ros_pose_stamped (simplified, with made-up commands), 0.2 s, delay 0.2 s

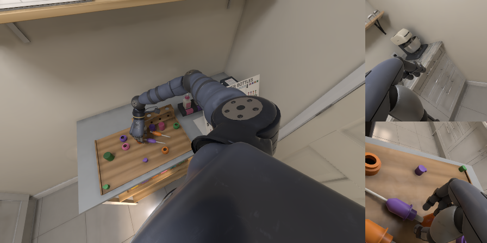R 476 -195 46, 0 0 -100, -46 89 0, 16, tips 15 25 125, 15 69 126, 6 44 74, -9 40 66, -21 39 59. L 429 420 386, 32 11 -94, -88 -32 -34, 96, tips 15 12 123, 21 -106 124, 4 -106 125, -13 -107 122, -28 -104 102. Base. Head -54 55. Camera 93 -58 703, 34 -46 -82, -81 -59 0
right_pose: {position: {x: 0.4760, y: -0.1952, z: 0.0461}, orientation: {x: 0.235, y: -0.972, z: -0.002, w: 0.001}}
right_gripper: {position: 0.0164}
right_thumb: {thumb_x: 0.0153, thumb_y: 0.0247, thumb_z: 0.1247}
right_index: {index_x: 0.0152, index_y: 0.0688, index_z: 0.1257}
right_middle: {middle_x: 0.0064, middle_y: 0.0435, middle_z: 0.0740}
right_ring: {ring_x: -0.0095, ring_y: 0.0399, ring_z: 0.0660}
right_little: {little_x: -0.0213, little_y: 0.0393, little_z: 0.0594}
left_pose: {position: {x: 0.4295, y: 0.4197, z: 0.3856}, orientation: {x: -0.806, y: 0.566, z: -0.101, w: 0.142}}
left_gripper: {position: 0.0960}
left_thumb: {thumb_x: 0.0151, thumb_y: 0.0120, thumb_z: 0.1231}
left_index: {index_x: 0.0211, index_y: -0.1057, index_z: 0.1242}
left_middle: {middle_x: 0.0040, middle_y: -0.1062, middle_z: 0.1253}
left_ring: {ring_x: -0.0125, ring_y: -0.1069, ring_z: 0.1215}
left_little: {little_x: -0.0281, little_y: -0.1044, little_z: 0.1022}
base: {forward: 0.0000, left: 0.0000, turn_left: 0.000}
head: {pan: -0.942, tilt: 0.961}

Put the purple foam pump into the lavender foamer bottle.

right_pose: {position: {x: 0.4761, y: -0.1952, z: 0.0337}, orientation: {x: 0.236, y: -0.972, z: -0.002, w: 0.000}}
right_gripper: {position: 0.0043}
right_thumb: {thumb_x: 0.0153, thumb_y: 0.0330, thumb_z: 0.1247}
right_index: {index_x: 0.0162, index_y: 0.0589, index_z: 0.1258}
right_middle: {middle_x: 0.0063, middle_y: 0.0436, middle_z: 0.0742}
right_ring: {ring_x: -0.0095, ring_y: 0.0399, ring_z: 0.0661}
right_little: {little_x: -0.0213, little_y: 0.0392, little_z: 0.0595}
left_pose: {position: {x: 0.4290, y: 0.4194, z: 0.3859}, orientation: {x: -0.806, y: 0.566, z: -0.101, w: 0.142}}
head: {pan: -0.941, tilt: 0.961}
